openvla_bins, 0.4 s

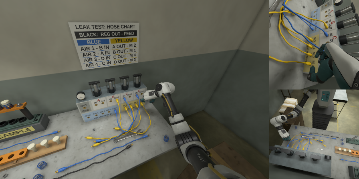R 100 102 786, -3 51 86, -100 -4 -1, 18, tips 17 24 106, 17 70 107, 6 43 75, -10 40 66, -21 39 59. Base. Head -22 33. Camera 1499, 0 -83 -56

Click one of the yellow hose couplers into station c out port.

122 145 146 152 77 93 49 128 128 128 128 128 128 128 128 128 128 128 128 128 128 128 128 128 128 128 128
